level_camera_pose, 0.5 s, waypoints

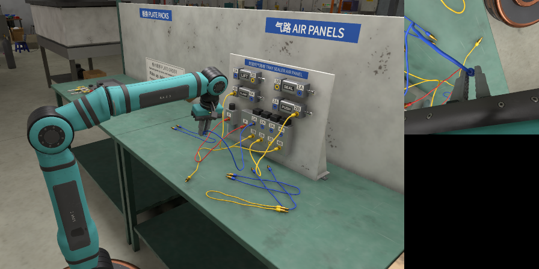R 5 499 1139, -16 97 20, -90 -5 -43, 13. Base. Camera 1597, 0 41 91, 100 0 0
R501625535484597520410495457013 B500500500

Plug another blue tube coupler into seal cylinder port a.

R532596531504584554401497512000
